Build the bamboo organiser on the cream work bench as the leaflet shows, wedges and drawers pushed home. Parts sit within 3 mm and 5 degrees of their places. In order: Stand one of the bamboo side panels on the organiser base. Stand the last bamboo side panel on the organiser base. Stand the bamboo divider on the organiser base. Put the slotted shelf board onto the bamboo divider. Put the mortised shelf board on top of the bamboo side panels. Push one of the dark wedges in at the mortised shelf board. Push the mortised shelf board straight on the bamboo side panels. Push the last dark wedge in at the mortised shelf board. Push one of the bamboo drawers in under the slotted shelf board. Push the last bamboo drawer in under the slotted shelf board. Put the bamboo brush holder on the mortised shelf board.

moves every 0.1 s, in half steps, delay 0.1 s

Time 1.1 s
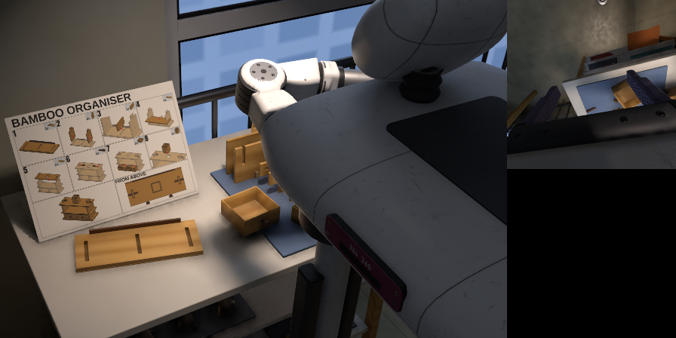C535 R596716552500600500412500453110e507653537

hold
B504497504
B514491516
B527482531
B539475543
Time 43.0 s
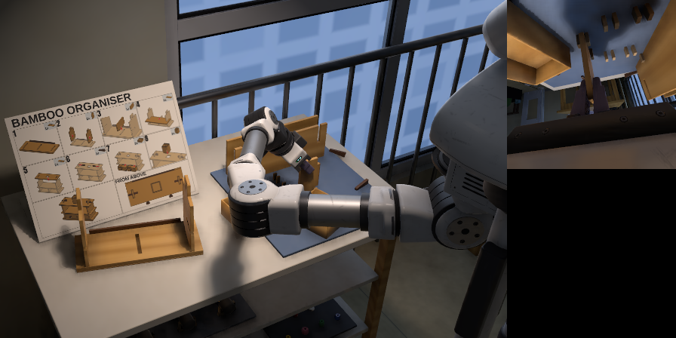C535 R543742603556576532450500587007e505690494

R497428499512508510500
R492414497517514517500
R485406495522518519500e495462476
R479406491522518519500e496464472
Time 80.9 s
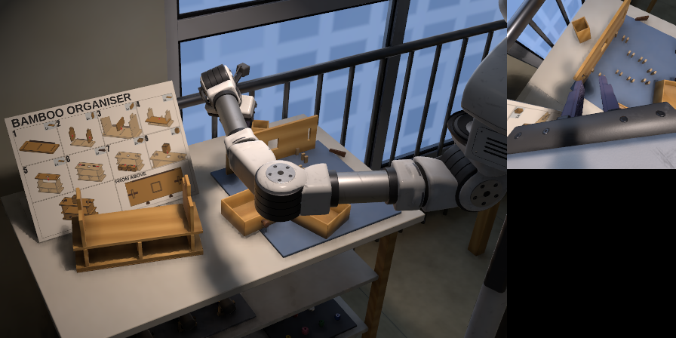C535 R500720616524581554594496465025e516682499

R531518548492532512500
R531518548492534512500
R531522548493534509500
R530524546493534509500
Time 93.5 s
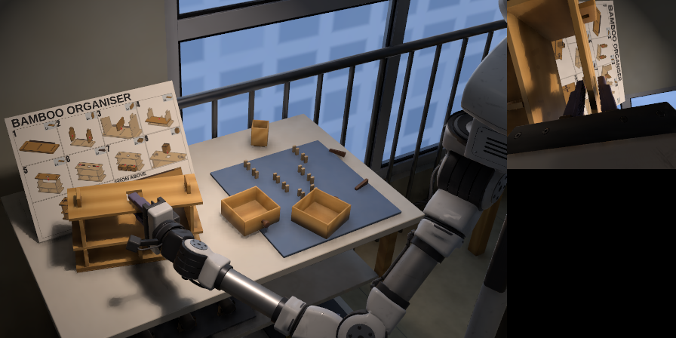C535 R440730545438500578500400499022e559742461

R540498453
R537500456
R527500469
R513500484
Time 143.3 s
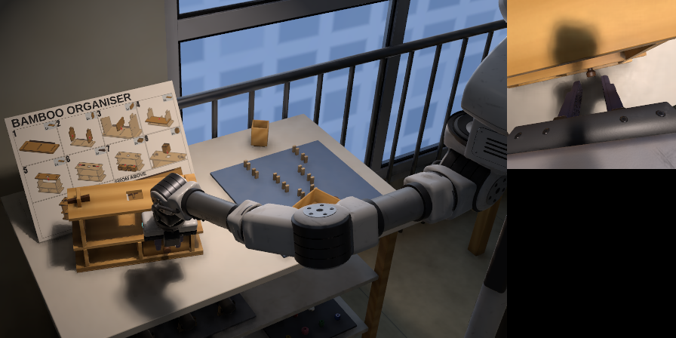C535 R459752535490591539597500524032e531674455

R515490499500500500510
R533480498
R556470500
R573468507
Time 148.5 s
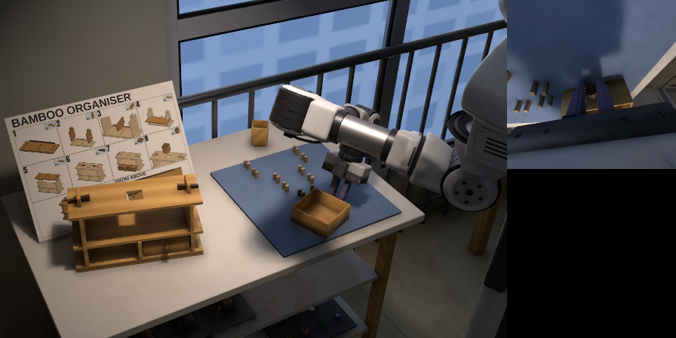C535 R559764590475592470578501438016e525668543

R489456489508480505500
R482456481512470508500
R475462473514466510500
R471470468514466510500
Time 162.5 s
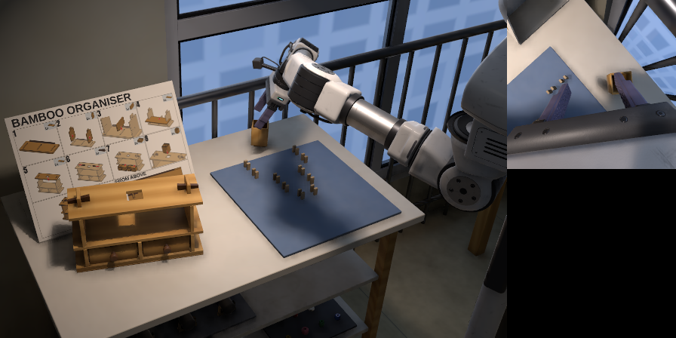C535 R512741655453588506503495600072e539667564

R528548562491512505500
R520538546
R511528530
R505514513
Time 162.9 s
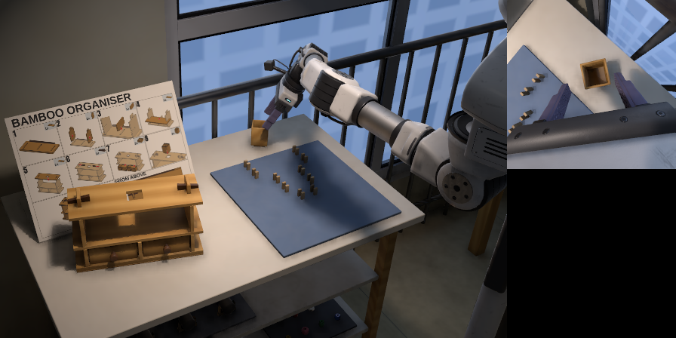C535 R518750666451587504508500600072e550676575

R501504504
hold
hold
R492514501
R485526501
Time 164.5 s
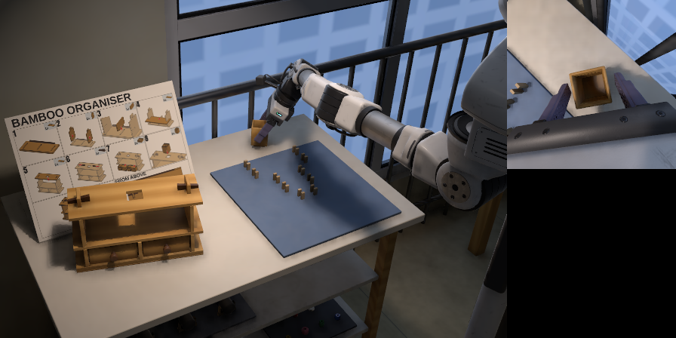C535 R512760667451587505508499600072e553685578

hold
R500500500500500500460
R500500500500500500460
R500500500500500500490
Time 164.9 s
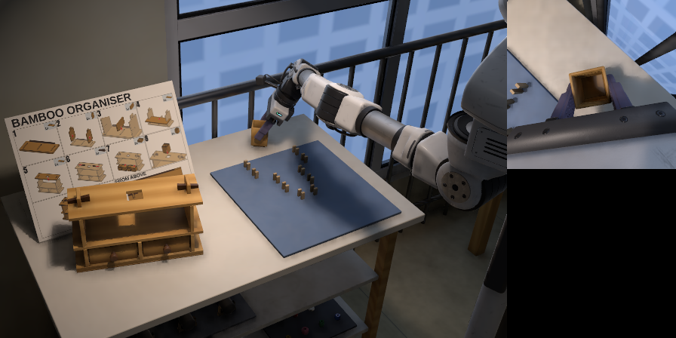C535 R512760667451587505508499600047e553685578

R500500500500500500490
R500500500500500500490
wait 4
R497482497
R491464488
R480448469
R469442447
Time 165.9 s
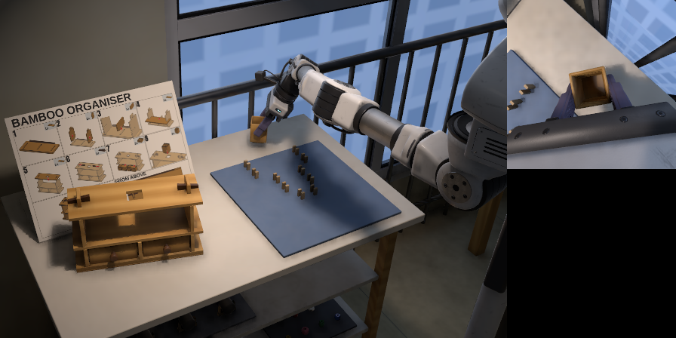C535 R510754664450587505509499600047e548679574

R458442428499496498500
R452446418499492498500
R448452413499492498500
R447456411499492498500
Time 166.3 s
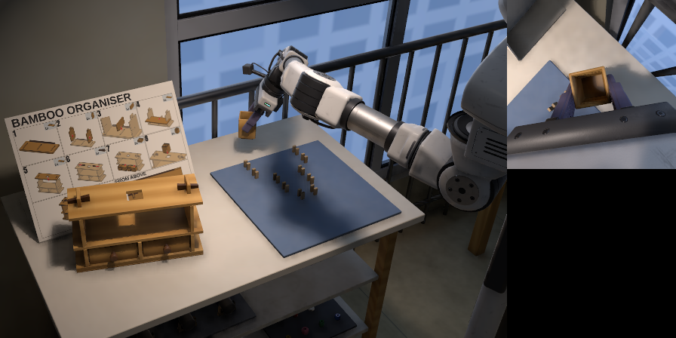C535 R499742647451587503505499600047e534667558

R446460409499492498500
R447462411499490498500
R445464412500490500500
R445464410498492501500
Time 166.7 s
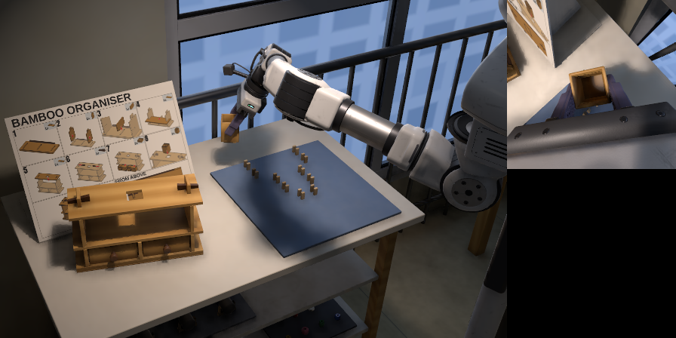C535 R487733628451587500498499600047e526659541

R446466407497492499500
R446468409499490498500
R445470410500490500500
R445470410500492500500
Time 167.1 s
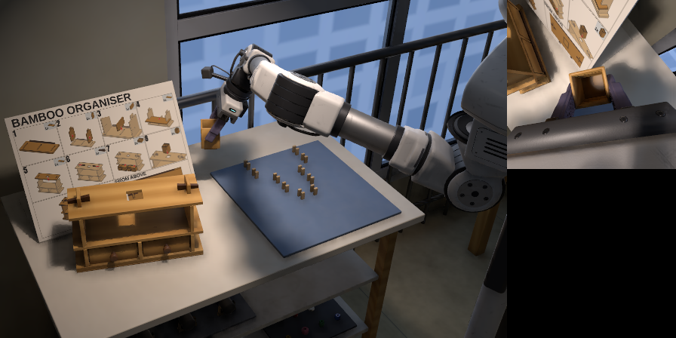C535 R475726608451587497492499600047e522652524

R446470407500492500500
R446472407500492500500e491496426
R444474408498492501500e495502429
R444478408498490501500
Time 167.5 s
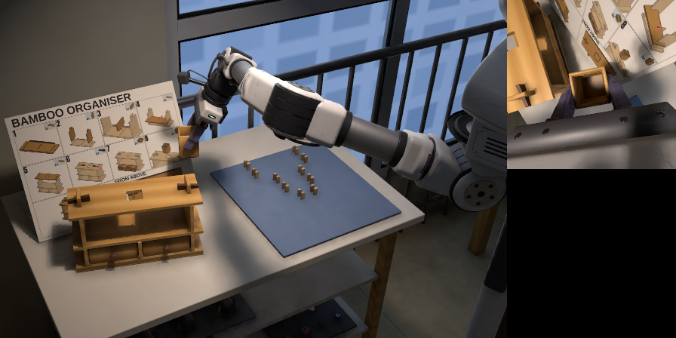C535 R461720586451587493485500599047e520650508

R444478408500490500500
R443478406500492500500
R443482406501492502500
R446488407501492502500
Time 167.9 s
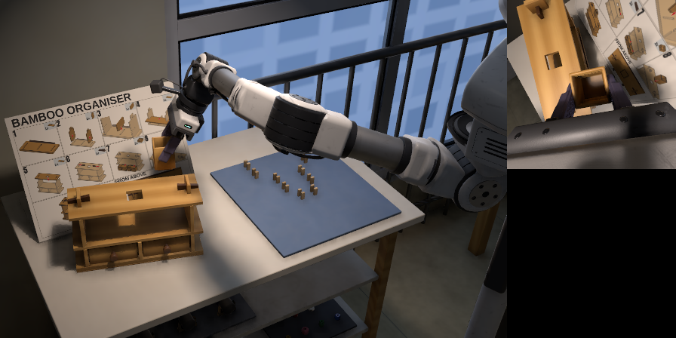C535 R450716568452587491479499598047e521649496

R449498415498494501500
R455510425498496501500
R466514444
R478514464
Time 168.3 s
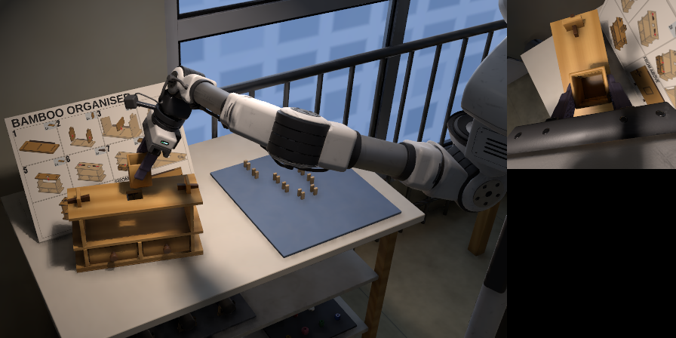C535 R440717553452587489476500597047e522650488

R488508481
hold
hold
hold
hold
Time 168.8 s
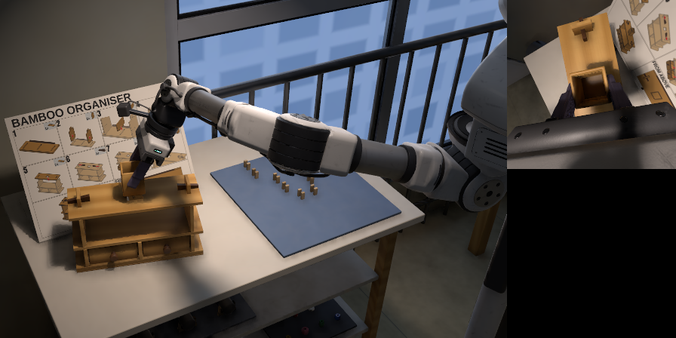C535 R439718550452587488476500597047e522651487

R501504504493498505500
R503508503486498509500
R503510503488500507500
R501510502493500503500
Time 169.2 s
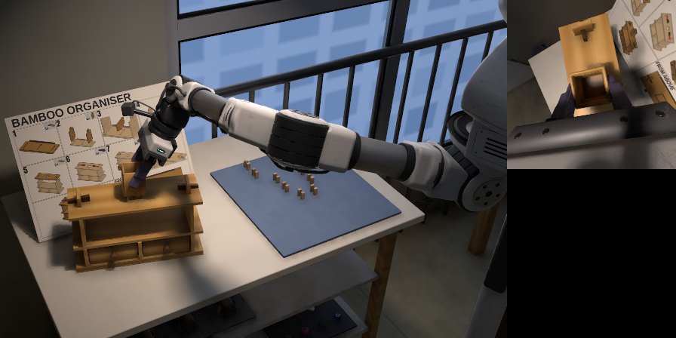C535 R439720551448583482475505597047e522650489

R501508502
R501506502
R503502503
hold
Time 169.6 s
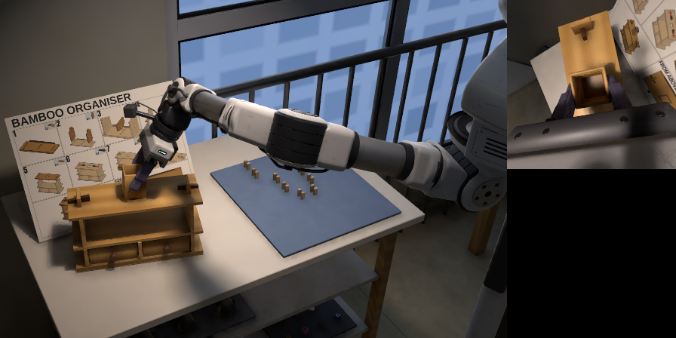C535 R439721551448583481475506597047e521651490

R501502502504500499500
R497504499509500496500
R497504497512500493500
R497504497512500493500
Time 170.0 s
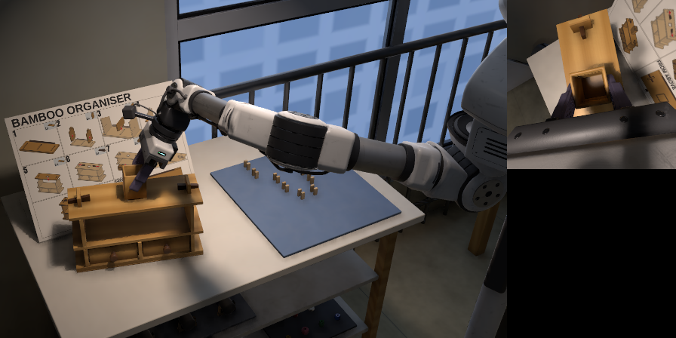C535 R439721551450585486475502597047e521652488

R499502498
hold
hold
hold
R500504500
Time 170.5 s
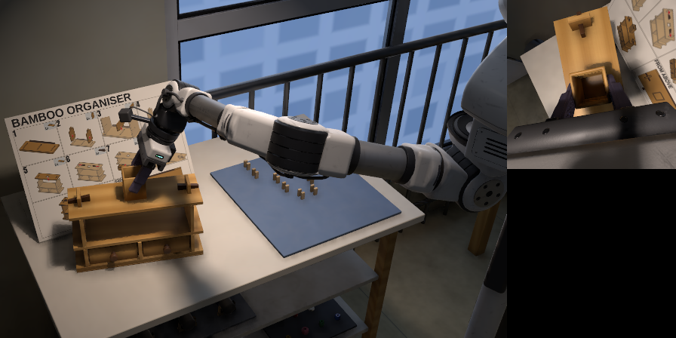C535 R439722551451587488475499597047e521653487

R499508498
hold
R500504500
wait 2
R500504500500500500515
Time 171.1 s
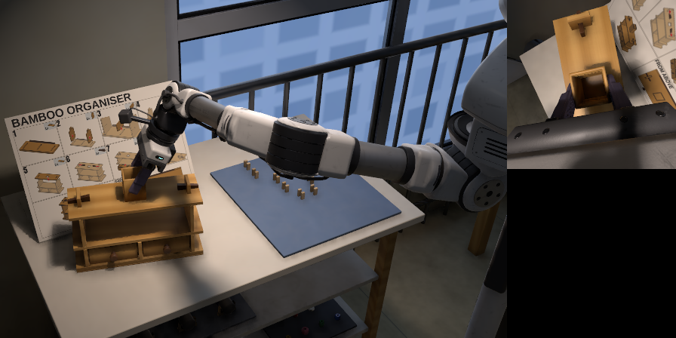C535 R439722551451587488475499597047e521653487

hold
hold
hold
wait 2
R502494499
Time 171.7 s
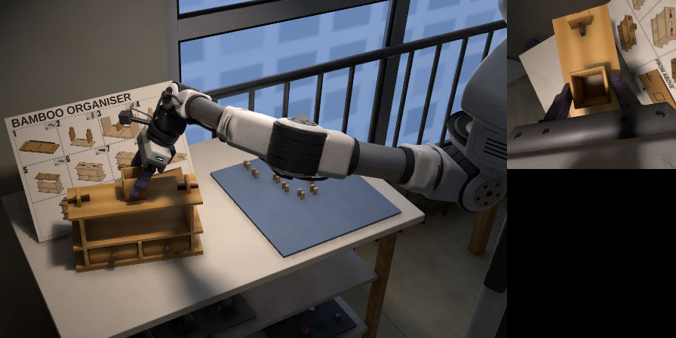C535 R439723551451587488475499597062e521653487

R507484502
R517468504
R527452509
R542444503e512484474
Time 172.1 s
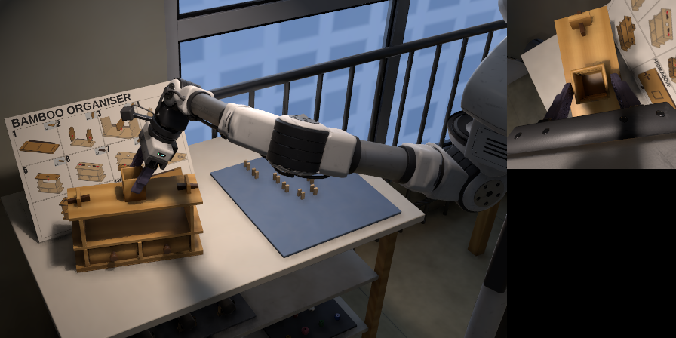C535 R441718551451586488475499597062e523649486

R559444493e511504451
R570444482e514510441
R579442477e522500440
R580448474e524496446
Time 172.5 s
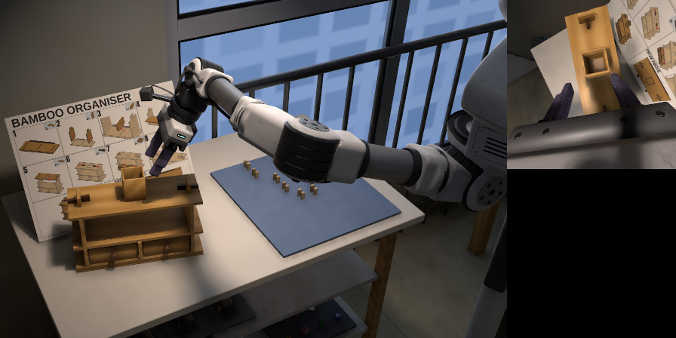C535 R455705549451586489476499597062e526649474

R573452477e521500454
R559462482e517498466
R542474486
R524484491
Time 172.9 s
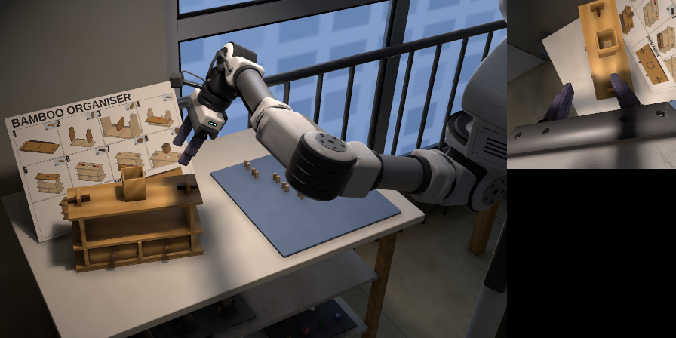C535 R469696544451586489476499597062e531648466

hold
R502500499
hold
hold
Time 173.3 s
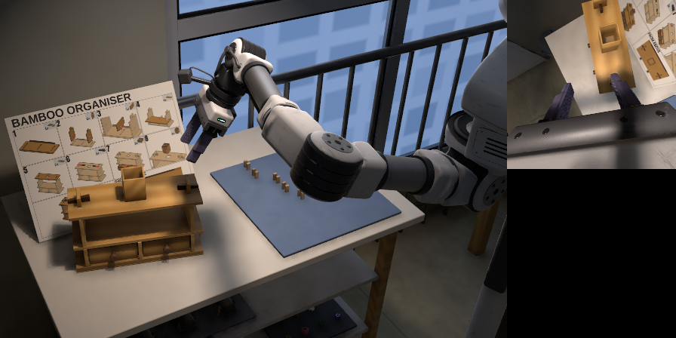C535 R471695544451586488475499597062e531647465

hold
hold
hold
hold
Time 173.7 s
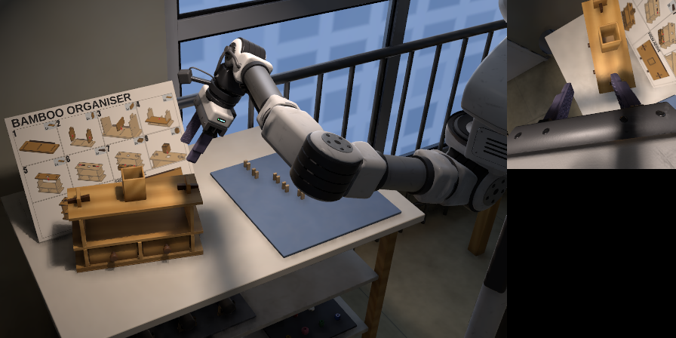C535 R471695544451586488475499597062e531647465

hold
hold
hold
hold
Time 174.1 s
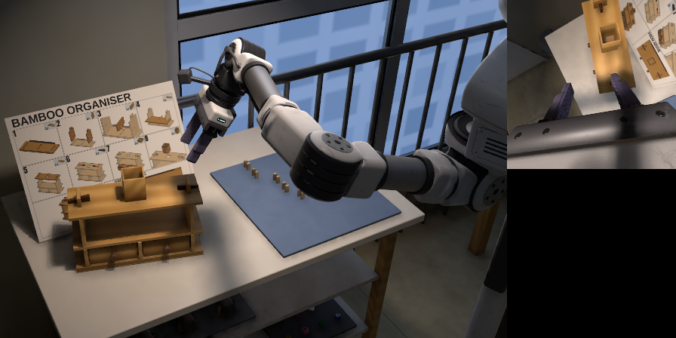C535 R471695544451586488475499597062e531647465

done
